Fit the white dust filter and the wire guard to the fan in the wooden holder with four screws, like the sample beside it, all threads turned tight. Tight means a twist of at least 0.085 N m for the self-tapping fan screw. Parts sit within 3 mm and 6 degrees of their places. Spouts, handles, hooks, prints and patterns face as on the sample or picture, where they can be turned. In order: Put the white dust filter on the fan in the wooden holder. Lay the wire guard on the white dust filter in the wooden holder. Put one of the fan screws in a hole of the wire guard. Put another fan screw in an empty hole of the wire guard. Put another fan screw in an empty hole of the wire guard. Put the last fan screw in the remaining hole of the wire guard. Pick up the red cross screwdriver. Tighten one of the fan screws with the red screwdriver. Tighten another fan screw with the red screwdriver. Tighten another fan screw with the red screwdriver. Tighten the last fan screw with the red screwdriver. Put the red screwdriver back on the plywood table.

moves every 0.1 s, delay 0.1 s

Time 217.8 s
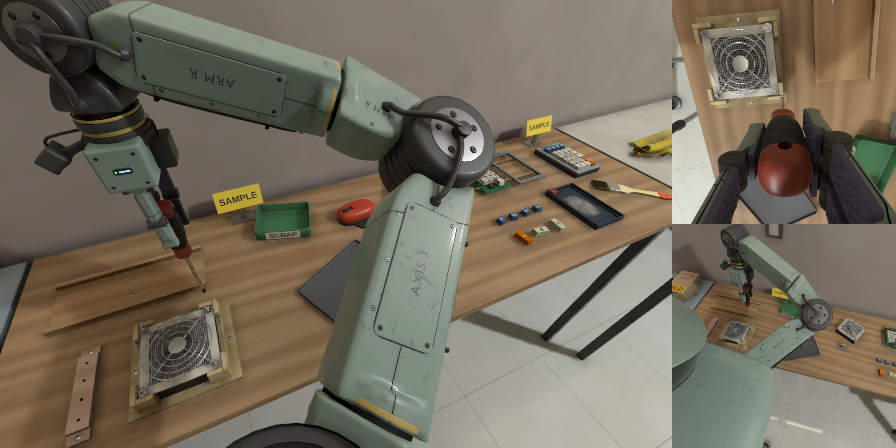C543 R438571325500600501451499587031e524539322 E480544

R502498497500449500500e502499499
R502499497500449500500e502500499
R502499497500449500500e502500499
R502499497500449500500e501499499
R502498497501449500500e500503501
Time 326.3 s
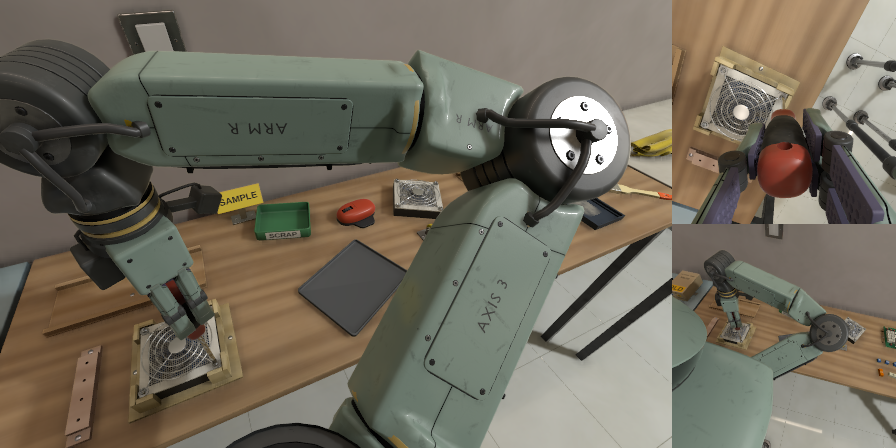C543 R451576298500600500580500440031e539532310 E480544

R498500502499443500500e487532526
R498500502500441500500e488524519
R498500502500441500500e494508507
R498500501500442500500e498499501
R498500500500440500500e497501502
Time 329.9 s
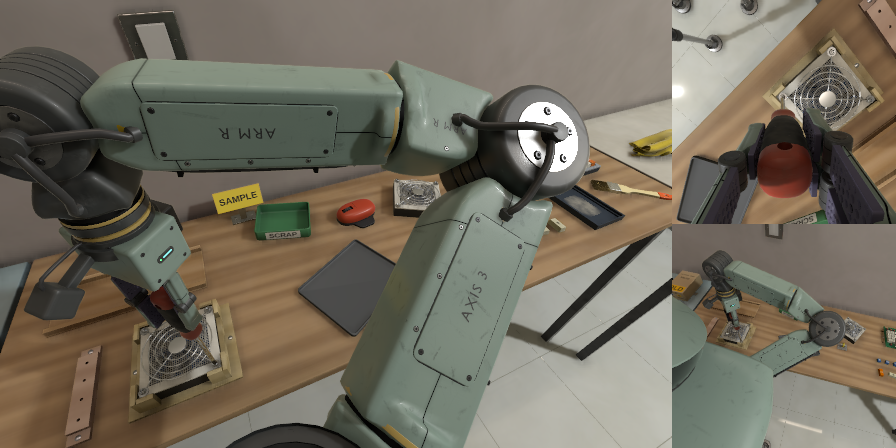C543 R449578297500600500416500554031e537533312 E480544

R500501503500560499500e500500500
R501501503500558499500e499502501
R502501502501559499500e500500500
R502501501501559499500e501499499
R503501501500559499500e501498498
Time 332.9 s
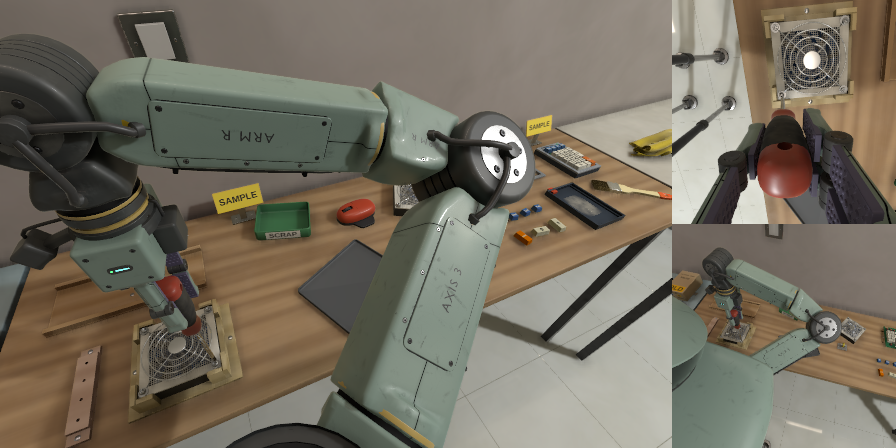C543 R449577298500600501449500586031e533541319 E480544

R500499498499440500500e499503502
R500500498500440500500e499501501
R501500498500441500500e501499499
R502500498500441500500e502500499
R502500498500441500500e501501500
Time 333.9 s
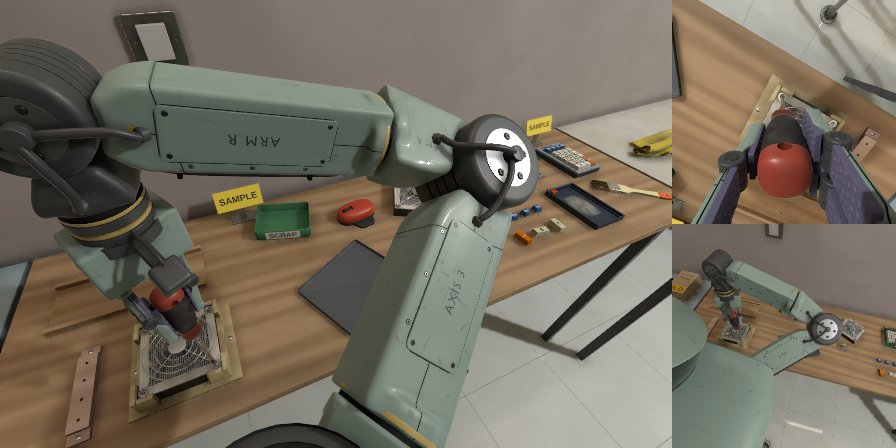C543 R450577296500600500445500417031e534542318 E480544

hold
R500500500500500500500
hold
R500504500500505500500
R500508500500512500500
R499506500500525500500e507484488
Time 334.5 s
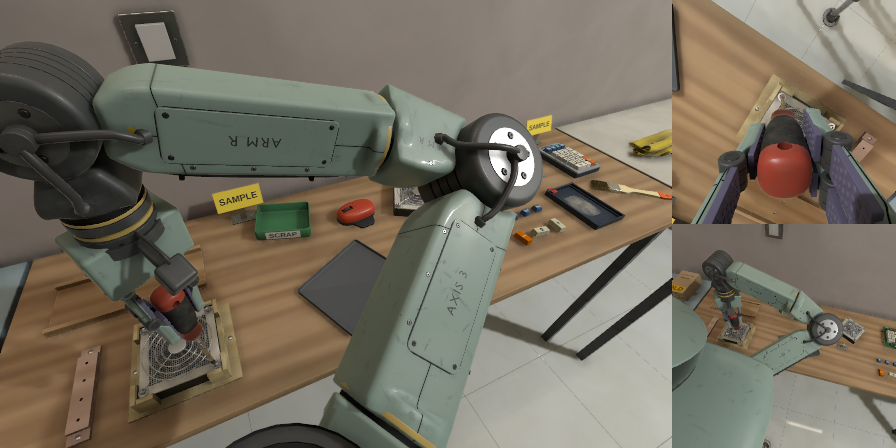C543 R450578296500600500439500421031e535541317 E480544

R499501500500538500500e509473481
R498501501500547500500e506477483
R498501501500553500500e501490493
R499501501500554500500e498501501
R499501502500554500500e496504504
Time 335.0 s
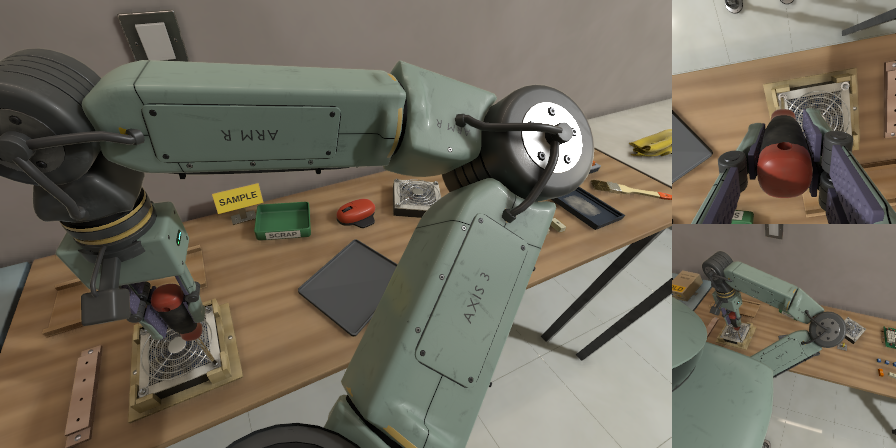C543 R449578297500600500400500497031e537533312 E480544

R499501502500554499500e498499501
R499501502500555499500e499498500
R500501502501555499500e500498499
R501501503501554499500e500500500
R501501503500547499500e500502502
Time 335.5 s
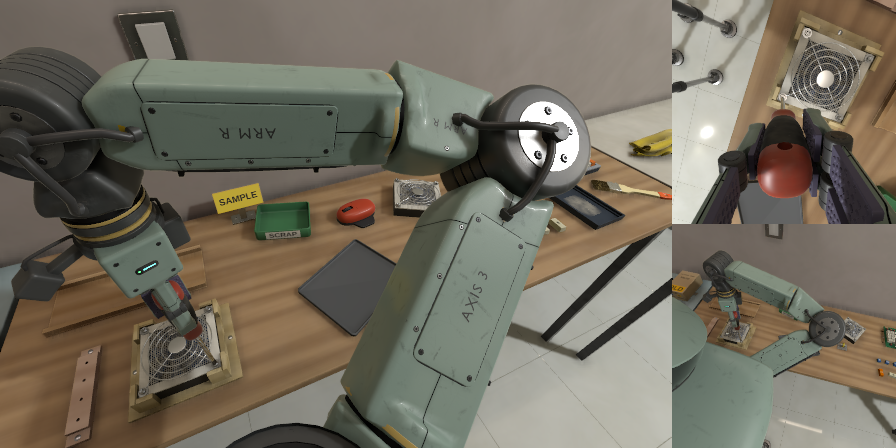C543 R449578298500600500446500584031e537533312 E480544

R501501502500539499500e500499500
R501501501501532499500e501496497
R502501501501527499500e500500500
R502501501501524499500
R501501501500524499500e499498500
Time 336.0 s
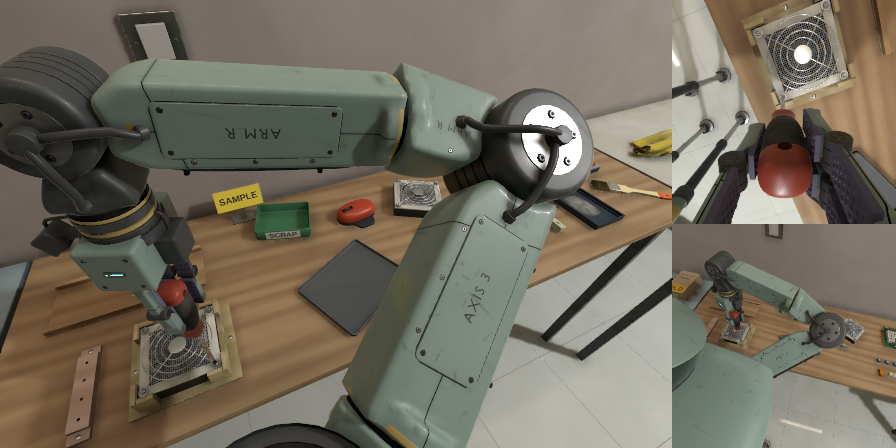C543 R449579298499600499504501600031e538533311 E480544

R501501501501523498500e497502503
R501501501500523498500
R502501501500524499500e500500500
R502501500501524499500e500500501
R502501500501524499500e499497499
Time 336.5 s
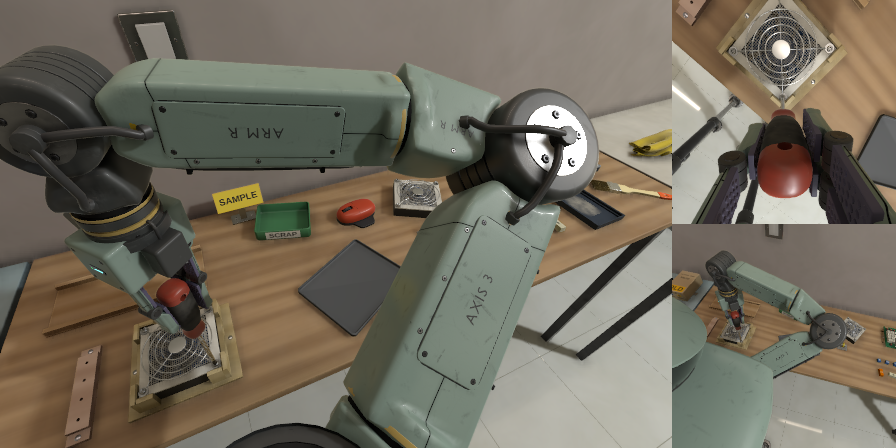C543 R450579299499600500548501588031e538533311 E480544

R502501500500524498500e499499500
R502501500500523498500
R502501500500523498500e499497499
R502501500500524498500e498501503
R502501500500524498500e499497499
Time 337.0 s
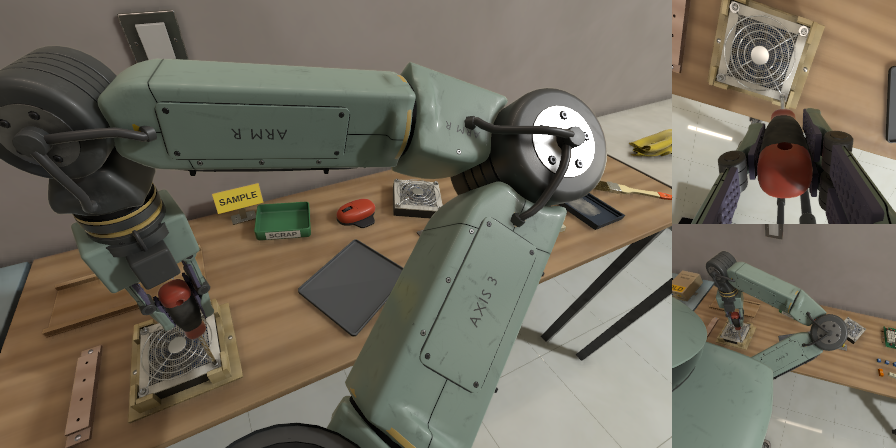C543 R450579299499600500581501558031e539533311 E480544

R502501500500524498500e498498500
R501501499500524498500e498497500
R501501500500523498500e498495499
R502501499500524498500e498499501
R502501499500524499500e498502502
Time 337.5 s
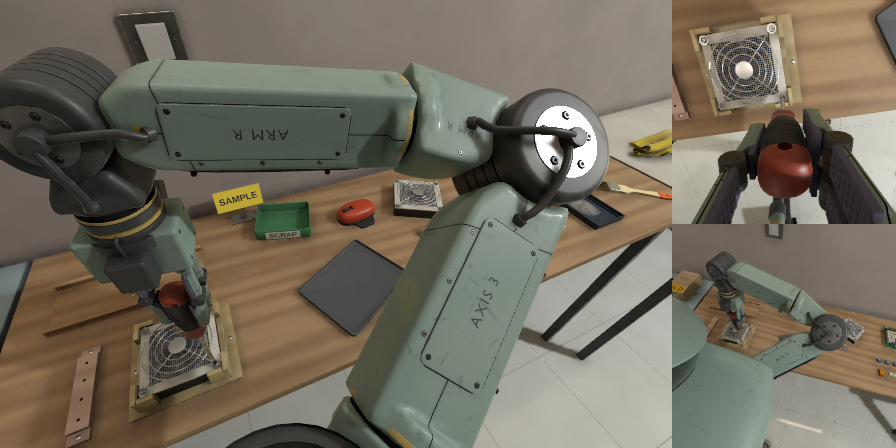C543 R451579299499600500599501516031e540533310 E480544

R502501499500522498500e497503504
R500500500500492500500e500500500
hold
hold
hold
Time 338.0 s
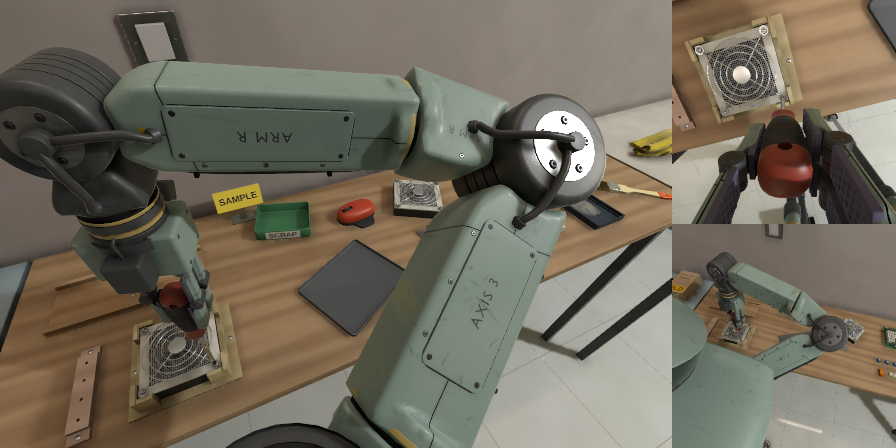C543 R451579298498600500599502514031e540534310 E480544

hold
R500501501500504499500
R501502501500507498500
R501502500500508498500e498496499
R502502500500508498500e498501502
hold
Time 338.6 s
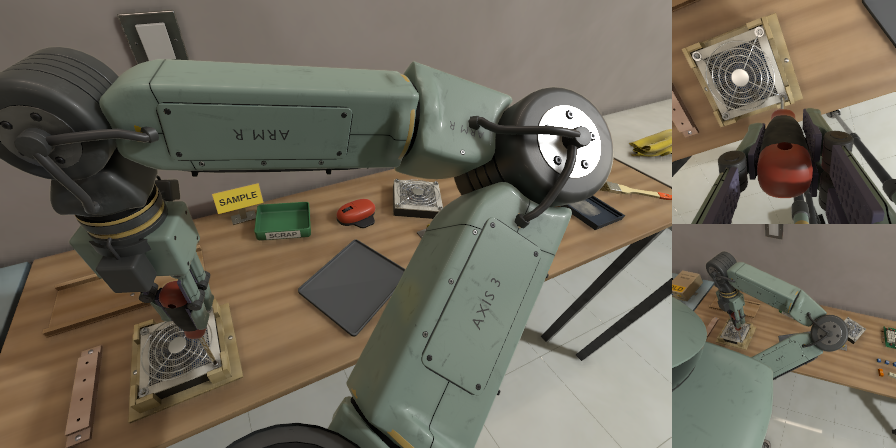C543 R451579299499600500600501504031e540533310 E480544

R501502500500502498500
R501502500
hold
hold
R502502500500504498500
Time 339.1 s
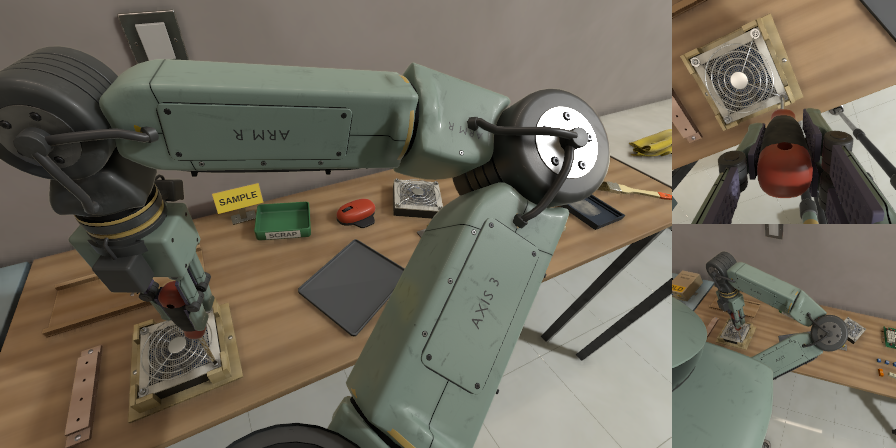C543 R451578299499600500600501501031e540533310 E480544

R502502500500507498500
R501502500500505498500
hold
hold
hold
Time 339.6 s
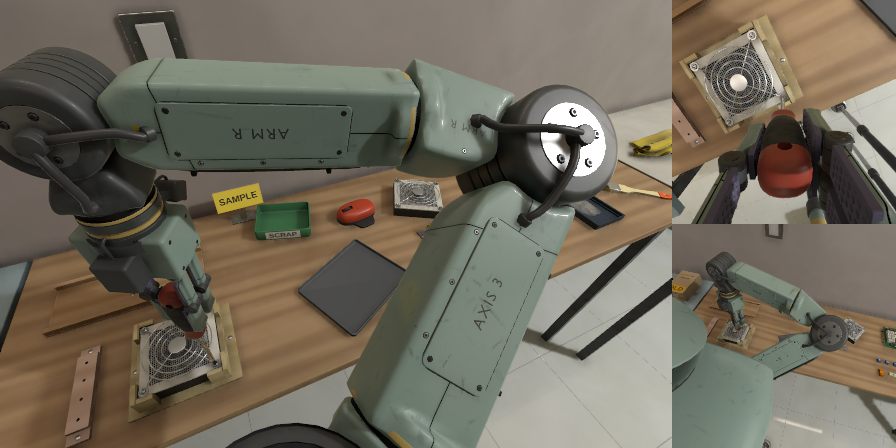C543 R451578298499600500600501496031e540532309 E480544

R502502500500497499500
R502500501500494499500
R502491501500495498500
R503479501
R509476504499502499500
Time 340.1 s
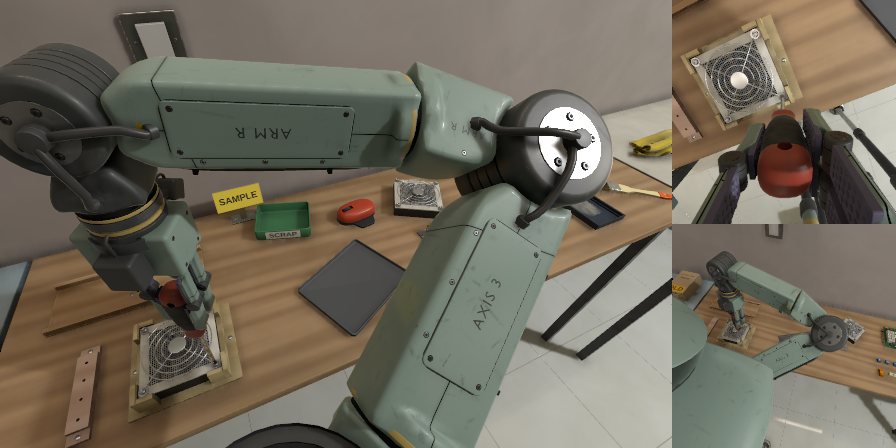C543 R451576299500600500600500502031e539531309 E480544

R519481510498505500500
R533490517498508500500
R542497522497511500500e535522482
R546500524497512500500e536523478
R548501525497513500500e535509465
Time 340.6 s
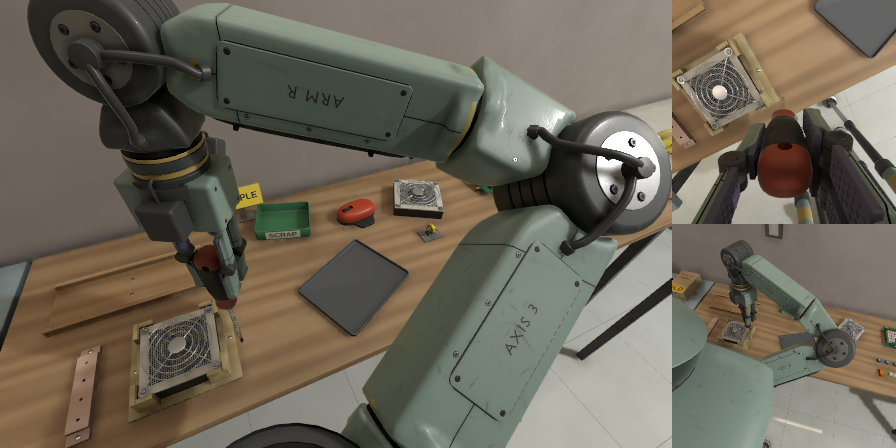C543 R467569307499600496599500488031e554538300 E480544

R548501524497513500500e532502460
R547500524497513500500e525497460
R547500525497513501500e520500465
R548500525497513501500e516498467
R548500525497513501500e511495470
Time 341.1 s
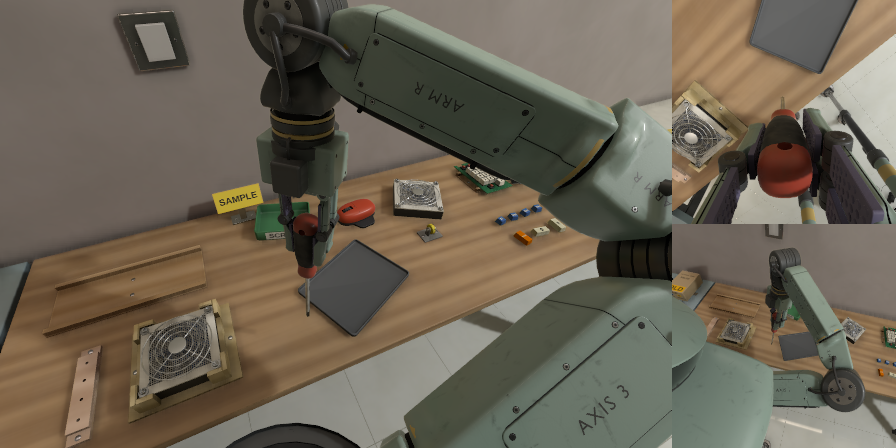C543 R493569321496599490593500464031e568539280 E480544

R548500525497513500500e508499479
R548500525498512501500e507504486
R548501525498512501500e504498486
R547501525498513501500e500491488
R547500525498513501500e500495494
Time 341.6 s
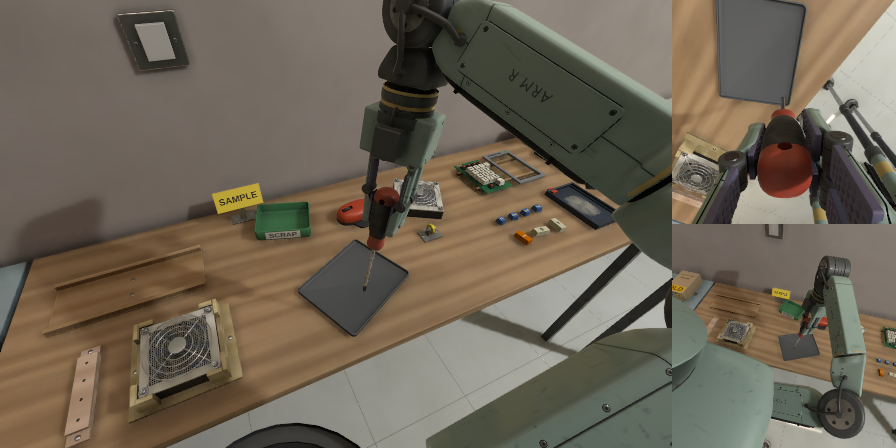C543 R519569334490598485582500442031e571538271 E480544

R548500526498513502500e500501502
R546501525498512502500
R543502524498512502500
R538505521499510501506
R529514516499508500500
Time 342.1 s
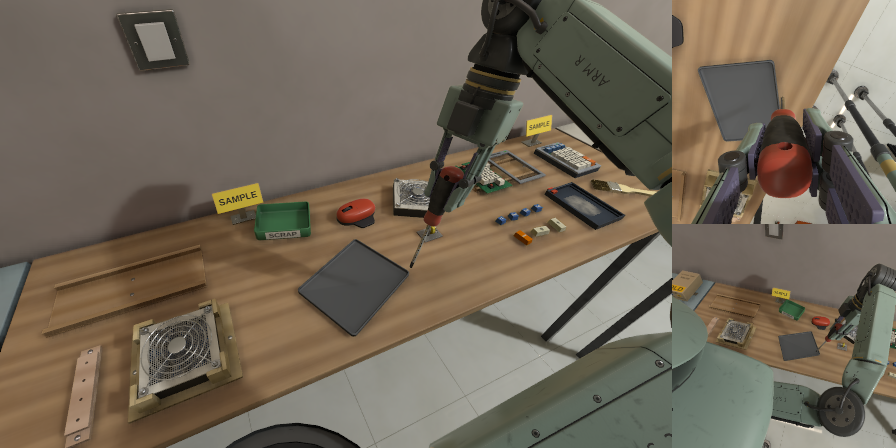C543 R544570348481597484566500425031e571540274 E480544

R519523511499505500500e501505503
R509529507500503500500e502502497
R503530503e504505495
R500527501e505509496
R500521500
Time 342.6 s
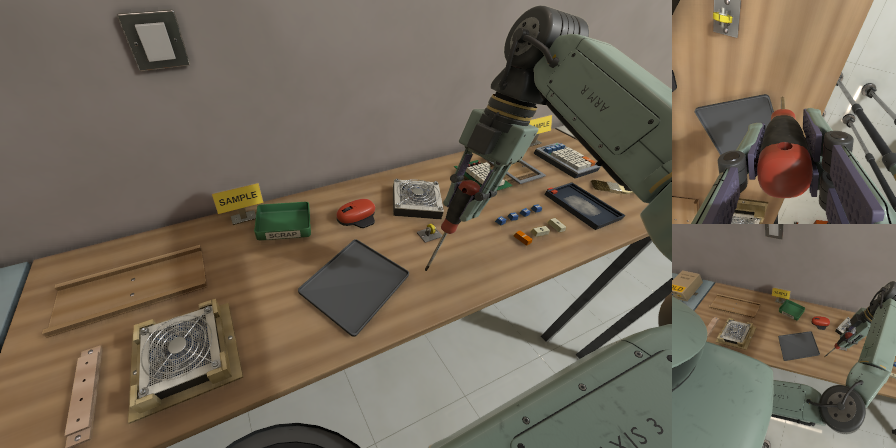C543 R551584352480597484561500420031e573544273 E480544

R500511500
R500503500
hold
hold
R505502504
R510504507501500499500
